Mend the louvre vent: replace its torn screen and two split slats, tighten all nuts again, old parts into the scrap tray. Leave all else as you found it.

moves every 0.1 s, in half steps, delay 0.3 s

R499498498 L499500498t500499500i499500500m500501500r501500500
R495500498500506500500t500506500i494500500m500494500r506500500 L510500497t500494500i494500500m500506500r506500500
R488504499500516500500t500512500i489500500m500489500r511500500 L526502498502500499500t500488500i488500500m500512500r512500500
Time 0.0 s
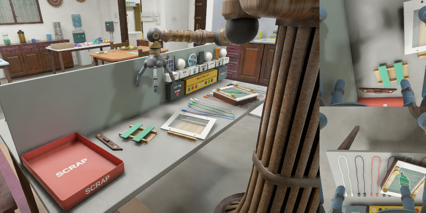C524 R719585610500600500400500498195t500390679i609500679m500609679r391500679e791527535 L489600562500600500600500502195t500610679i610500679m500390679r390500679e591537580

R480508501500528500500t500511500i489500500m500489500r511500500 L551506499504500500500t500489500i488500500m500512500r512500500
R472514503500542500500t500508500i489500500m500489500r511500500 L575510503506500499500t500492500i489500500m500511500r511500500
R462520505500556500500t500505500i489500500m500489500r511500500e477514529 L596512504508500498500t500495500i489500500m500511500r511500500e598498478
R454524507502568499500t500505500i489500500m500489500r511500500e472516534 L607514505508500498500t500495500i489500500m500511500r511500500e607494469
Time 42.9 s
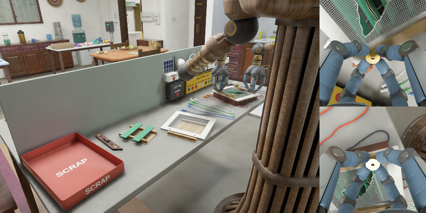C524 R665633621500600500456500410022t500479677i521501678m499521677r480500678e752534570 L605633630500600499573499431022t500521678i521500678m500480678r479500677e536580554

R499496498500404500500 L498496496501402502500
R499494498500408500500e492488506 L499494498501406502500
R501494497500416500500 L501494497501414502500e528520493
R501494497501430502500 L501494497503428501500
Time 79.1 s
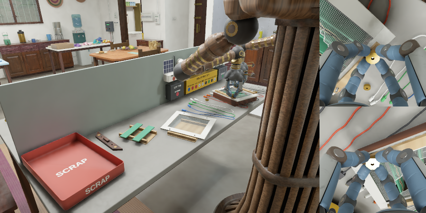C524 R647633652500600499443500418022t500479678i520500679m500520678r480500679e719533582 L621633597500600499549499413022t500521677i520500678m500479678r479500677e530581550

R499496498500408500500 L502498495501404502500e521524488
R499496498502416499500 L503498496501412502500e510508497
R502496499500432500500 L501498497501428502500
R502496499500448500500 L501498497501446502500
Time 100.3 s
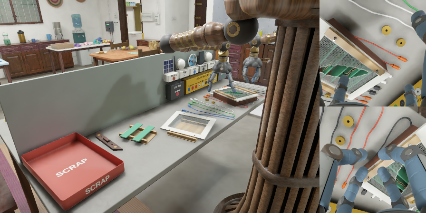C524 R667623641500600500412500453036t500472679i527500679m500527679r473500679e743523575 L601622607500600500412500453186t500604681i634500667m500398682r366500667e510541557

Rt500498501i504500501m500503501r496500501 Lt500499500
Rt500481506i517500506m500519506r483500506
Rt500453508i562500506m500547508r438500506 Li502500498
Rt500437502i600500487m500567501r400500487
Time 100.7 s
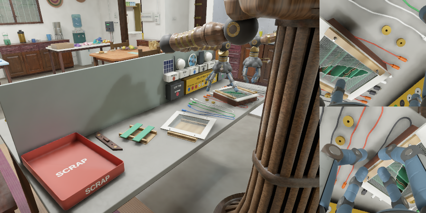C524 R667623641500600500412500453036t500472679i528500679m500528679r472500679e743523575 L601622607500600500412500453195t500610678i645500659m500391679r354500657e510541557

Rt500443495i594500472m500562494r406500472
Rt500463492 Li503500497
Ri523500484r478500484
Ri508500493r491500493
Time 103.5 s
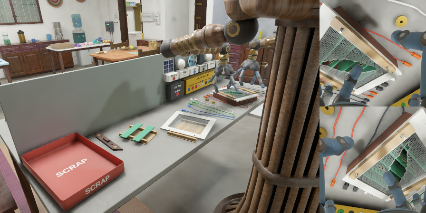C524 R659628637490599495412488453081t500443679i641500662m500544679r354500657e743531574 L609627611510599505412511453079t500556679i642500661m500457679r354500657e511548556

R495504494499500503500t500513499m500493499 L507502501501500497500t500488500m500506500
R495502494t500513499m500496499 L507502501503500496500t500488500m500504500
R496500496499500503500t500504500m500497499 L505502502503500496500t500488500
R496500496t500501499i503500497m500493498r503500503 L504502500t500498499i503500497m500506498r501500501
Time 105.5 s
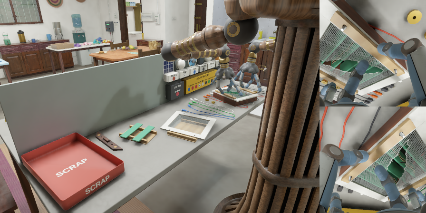C524 R656633635485598492413483454023t500476676i631500668m500519676r371500671e742535574 L613633613515599508413517454031t500526679i645500658m500475678r355500658e512552555

Rt500506501m500494502 L501506497t500490500m500509500
Rt500509501m500497501 Lt500498499m500502499
R501498497t500504499i501500499m500495498r494500495 Lt500497498i496500503m500505497r503500502
Rt500503497i495500504m500495496r499500499 Li493500506r506500505
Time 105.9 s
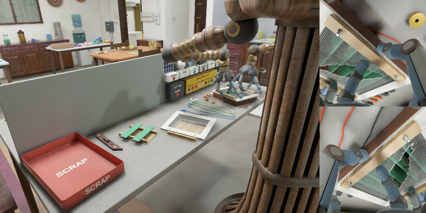C524 R655637636485598492413483454027t500475678i642500661m500522679r362500665e741538574 L613637613515599508413517455027t500523679i647500657m500476679r354500658e513555554

Rt500505497i493500506m500491496r502500502 Lt500496499i493500506m500504499r507500506
Ri492500506m500493497r505500504 Lt500497499i492500506r508500506
Ri492500506r506500504 Li493500505r508500506
R501496497i493500505m500493497 L500496500i494500504m500503499
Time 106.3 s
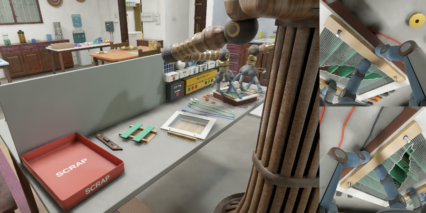C524 R656637636485599492413483454019t500480678i642500661m500518678r359500662e741538574 L613637613515599508413517454019t500520678i642500661m500481677r358500661e513555554

R499488498t500504498i493500505r505500503 L500488500i494500504r506500504
R499480498r507500504 L501480497i494500504
R501476497i496500502m500493497r507500505 L501478497i495500503
R501476497 L501478497i496500502r503500502
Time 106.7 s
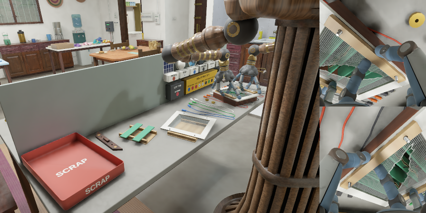C524 R656637636485599492413483454018t500481679i633500668m500518679r366500667e741538574 L613637613515599508413517454018t500519678i633500667m500482677r367500668e513555554

R502478499i498500501e494486505 L501478497
R502482499 L499482498
L499490498
hold
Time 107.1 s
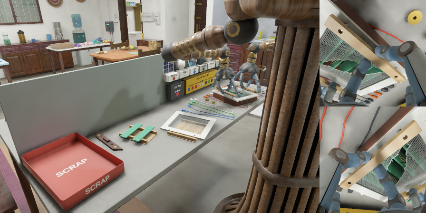C524 R655632635485598492413483454017t500481679i628500671m500517679r372500671e742536574 L613632613515598508413517454018t500519678i627500671m500482677r371500671e512553555

hold
R501488497 L502488499e504490507
R501476497 L501478497
R504470500 L498472496
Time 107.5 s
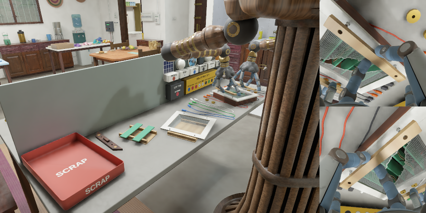C524 R655631636485599492413483454017t500481679i627500671m500517679r373500672e742534574 L613631613515599508413517454018t500519678i626500672m500482677r373500671e512552555

R508474503 L492474497
R519482515502494499500 L481480498500498500500
R532490529501488497500 L465490497498496501500
R553496548503482496500e487498506 L439496495496494502500m500503498e467492474
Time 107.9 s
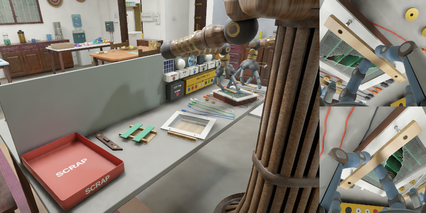C524 R656626636485599492413483454017t500481679i627500671m500517679r373500672e743532574 L612626613515598508413517454018t500519678i626500672m500482677r373500671e511550556

R570500564504478496500e483498506 L416500493496492502500e454492462
R584502574504474494500e476504510 L403510493496488502500e449500452
R583514573504472494500e468514512 L404528492496488502500e455510451
R558550549504482496500e464536509 L438558493e479526468
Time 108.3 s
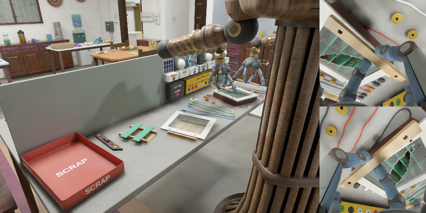C524 R665625644487599492418485445017t500481679i627500671m500517679r373500672e743531574 L602625612514599507414516451018t500519678i626500672m500482677r373500672e506548552

R527586522e462554505 L478582495e504540487
R510586506e466552504 L499576498
R504564498502500499500e472540503 L504554498501500502500
R502542495 L501534497
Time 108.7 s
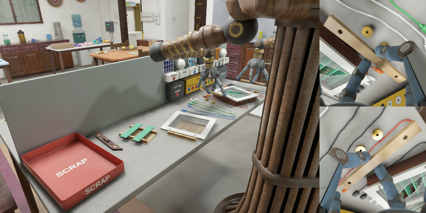C524 R680632657492599492427488432017t500481679i627500671m500517679r373500672e739534576 L586634611514599506417515446018t500519678i626500672m500482677r373500671e496550541

R500526496t500503499i499500500m500495498r499500499 L503522496t500498499m500502499
R498512496t500501499m500498499r500500499 L501510497t500499500m500501500
Rt500499500i501500500m500501500r500500501 Lt500501500m500499500
Rt500499500i501500500 Lt500502500m500499500
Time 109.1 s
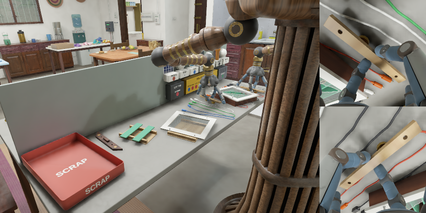C524 R681645658492599492427489432017t500480679i627500671m500517679r373500672e735542576 L586645611513599506417514446018t500519678i626500672m500482677r373500672e498556540

Rt500498500m500502500r501500501 Lt500502500m500498500
Rt500497500m500503500r498500499 Lt500503500m500497500
R501498497t500494500i503500498m500507500 Lt500504500i506500497m500497500r495500497
Rt500496500i511500493m500507500r486500490 Li512500492m500496501r488500492
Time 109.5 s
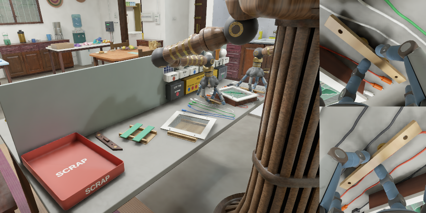C524 R680646658492599492427489432020t500479679i628500671m500518679r372500672e734543576 L586646611513599506417514446021t500521678i626500672m500481677r373500672e499557540

Ri514500490r489500492 Li514500490m500496501r487500491
Ri512500491 L502498499t500501500i512500491m500497501r490500492
Rr488500490 Li508500494m500498501r494500495
Ri505500496 Li504500496r495500496
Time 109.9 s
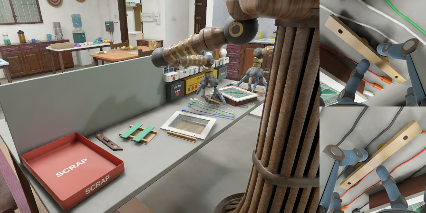C524 R680647658492599492427489432031t500474679i635500667m500525679r368500669e734543576 L586646611513599506417514446028t500525678i634500667m500477677r364500666e499557540

Ri504500496 Lt500501501i502500498r495500496
Li502500498r496500496
Ri504500497r495500496 Li503500497
R501488497 L501488497i505500496
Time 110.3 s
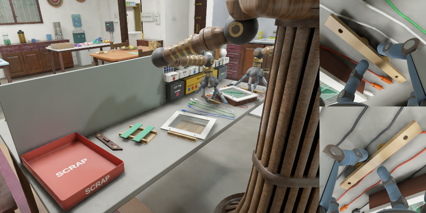C524 R680647658492599492427489432033t500474679i643500660m500526679r358500662e734543576 L586646611513599506417514446031t500526678i643500660m500474678r357500661e499557540

R501472497i503500497r498500498 L501470497
R501446497 L501444497i503500497
R503420496500502500500e508458507 L501418497
R511408490500506500500e524450499 L517408494
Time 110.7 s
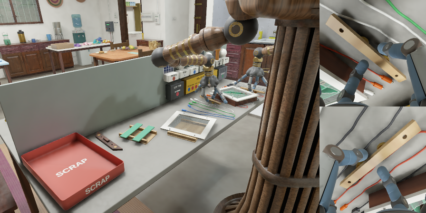C524 R680645658492599492427489432033t500474679i645500658m500526679r354500658e734543576 L586645611513599506417514446032t500526679i645500659m500474679r354500657e498557540

R526412480499512498500e535452494 L544414489498496501500
R552438465496528497500t500495500m500505500e556464479 L579440483496490502500t500505499m500494500
R577470448496546497500t500489500m500511500e578476463 L605472481497486504500t500511499m500488500e564494566
R594494438497558495500t500485500m500516500e590486451 L618494477497486504500t500515500m500484500e579506570
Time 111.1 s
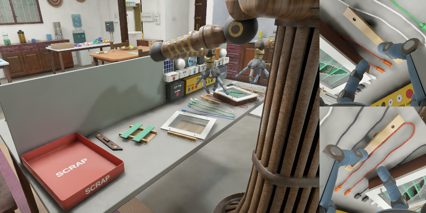C524 R682628657492599493425490435033t500474679i646500658m500526679r354500658e740534575 L588628611513599507418514445032t500526679i646500657m500474679r354500657e497549542

R600500432497560495500t500483500m500518500e587488446 L622500475496486502500t500517500m500482500e587512566
R598500431496560496500t500483500m500518500e581488444 L619500474496486502500t500517500m500482500e591514562
R598498431496560496500t500488500m500513500e575488440 L617498475498486501500t500512500m500486500e596514557
R596500432496560496500m500508500e572490438 L615498474498484501500e600514553
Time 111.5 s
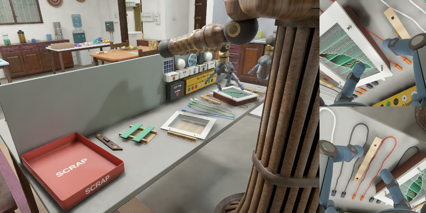C524 R698623646494600495407492465059t500460679i646500658m500538679r354500658e758526567 L611622606510599506423511437059t500540679i646500657m500462678r354500657e508547554

R596498432497560495500e566490436 L615500474498484501500e605512548
R596498432497560495500e563488433 L617500475499486503500e609510544
R596498432497558495500e557488431 L617498475498486501500e613508538
R594498433497558495500e554488429 L615498474498486501500e614506531
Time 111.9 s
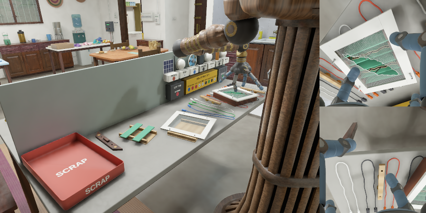C524 R720623631495600496401495510089t500446679i646500658m500554679r354500658e777522552 L636622601507600504431508428089t500554679i646500657m500446678r354500657e529549566

R594498433498558496500e548488427 L613498475498486501500e614508523
R594498433498560496500e546490426 L615498476500486500500e619504519
R594498433499560494500e542490423 L615498476501484502500e620502512
R594496433500558496500e538490423 L614498477501484502500e623498506
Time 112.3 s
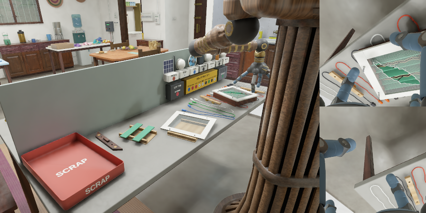C524 R741623617497600497415499553090t500446679i646500658m500555679r354500658e791519535 L662623596504600503440505420090t500555679i646500657m500445678r354500657e553551575

R594498433500558496500e532490421 L615498474498486501500e622498498
R593498431500558496500e529492423 L615498474500486500500e621496491
R593498431500558496500e524494423 L615498476500486500500e623494483
R594496433501560497500e522494422 L614498477501486502500e626490475
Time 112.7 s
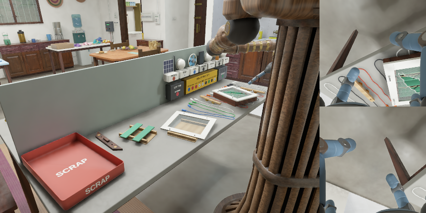C524 R762623602499600498447501585090t500446679i646500658m500555679r354500658e801515516 L688623591502600502450503414090t500555679i646500657m500445678r354500657e579551578

R594496433501560497500e518494424 L614496477501486502500e627486468
R589498436501556497500e513496431 L609496477500486500500e622484462
R581498442501550497500e509498437 L601498479500486500500e614484455
R565498452501540497500 L581498484502490499500
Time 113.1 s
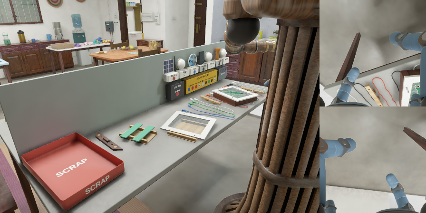C524 R783623588500600499490501600090t500446679i646500658m500555679r354500658e807513497 L714623586499600501460500408090t500555679i646500657m500445678r354500657e607549574

R546498466501530497500 L556498488502494499500
R524498481501518497500 L529496495501496497500
R505496493 L508496498
hold
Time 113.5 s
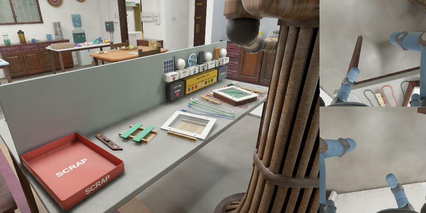C524 R800623576501600499525500597090t500446679i646500658m500555679r354500658e809511482 L734623581497600500468499405090t500555679i646500657m500445678r354500657e631546565

L497498499502500499500
hold
L498498496
hold
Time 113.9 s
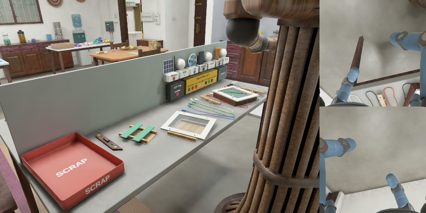C524 R802623575502600500531500595090t500446679i646500658m500555679r354500658e810511479 L737623581498600500470500405090t500555679i646500657m500445678r354500657e635545563

hold
hold
B500500503
B500501511
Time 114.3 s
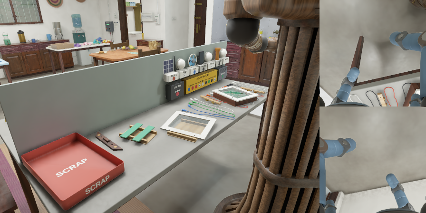C524 R802623575502600500530500595090t500446679i646500658m500555679r354500658e810511479 L737623581498600501470500405090t500555679i646500657m500445678r354500657e635545563

B499503522
B498504533
R495496498 B498505544
B497506553
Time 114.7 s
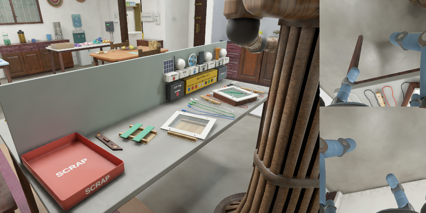C524 R799623578502600500528500596090t500446679i646500658m500555679r354500658e809511481 L734623583498600501472500404090t500555679i646500657m500445678r354500657e633545563

B497507561
B497508568
B496508574
B496508577
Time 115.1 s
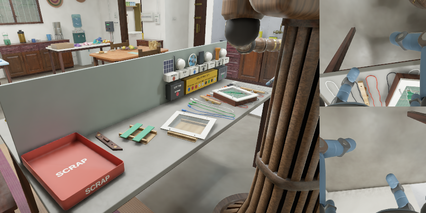C524 R777623599502600500514500599090t500446679i646500658m500555679r354500658e802511502 L712623594498600500486500401090t500555679i646500657m500445678r354500657e617545560

B496509578
B496509577
B496509575
B496508572
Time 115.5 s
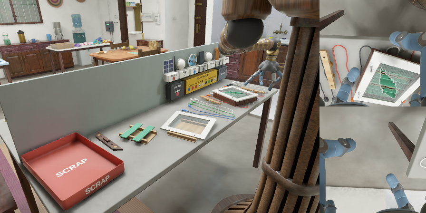C524 R737623624502600500492500600090t500446679i646500658m500555679r354500658e784511534 L674623605498600500508500400090t500555679i646500657m500445678r354500657e590545551

B497507566
B497506559
B498506550
B498505540
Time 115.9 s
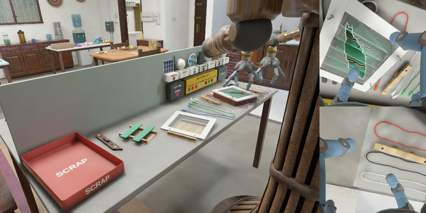C524 R692623640502600501470500595090t500446679i646500658m500555679r354500658e757511563 L635623607498600499530500405090t500555679i646500657m500445678r354500657e565545536

B499503529
B499502518
hold
hold
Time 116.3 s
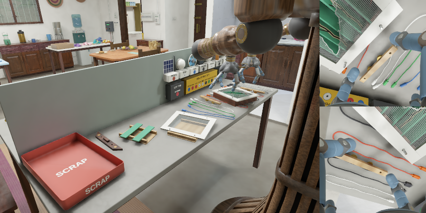C524 R663623645502600501457500590090t500446679i646500658m500555679r354500658e736511579 L611623604498600499543500410090t500555679i646500657m500445678r354500657e551545522

hold
hold
hold
R498510496 L501510497
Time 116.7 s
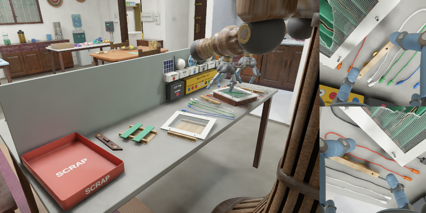C524 R659623645502600501455500589090t500446679i646500657m500555679r354500658e731511582 L608623604498600499545500411090t500555679i646500657m500445678r354500657e548545519

R500526496 L505526497
R499542494 L508544498
R499550494 L509552500
R499548494e488530513 L508548498
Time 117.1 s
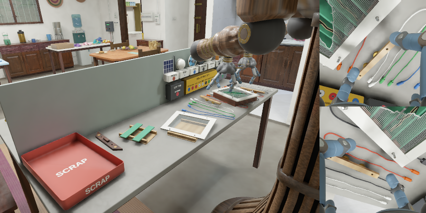C524 R659625645502600501455500589090t500446679i646500657m500555679r354500658e731512582 L608624604498600499545500411090t500555679i646500657m500445678r354500657e548546519

R499538494e489526510 L504538498e520512499
R498528496e492524506 L501530497e517508498
R498522496 L500524496
R496512496 L506514499
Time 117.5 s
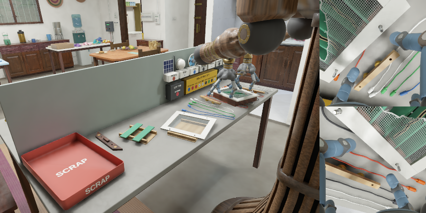C524 R659635644502600501455500589090t500446679i646500657m500555679r354500658e730518583 L610635604498600499545500411090t500555679i646500657m500445678r354500657e553551519

R492502493 L510502502
R492498493 L510496502
R494496492 L506496499
R494496492 L505498497
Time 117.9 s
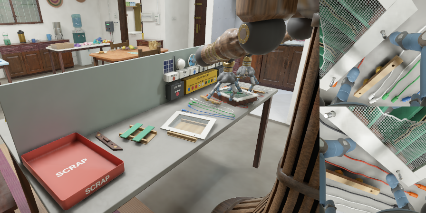C524 R658640644502600501455500589090t500446679i646500657m500555679r354500658e729522584 L611640605498600499545500411090t500555679i646500657m500445678r354500657e555553519

R493496495 L504496500
R496490496t500499500 L504490500m503501501
R496482496m501500500 L504482498
R495478494 L505476497m504500501
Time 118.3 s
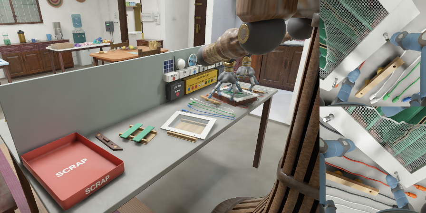C524 R657640643502600501455500589089t500446679i646500657m499555679r354500658e729522584 L612640605498600499545500411090t500555679i646500657m498445678r354500657e557552519

R495474494 L505474497
R496464496 L504464498
R496454496m502500500e500476500 L504452498m505500500e507490505
R495454494t500499500e498474501 L504452498e504476507
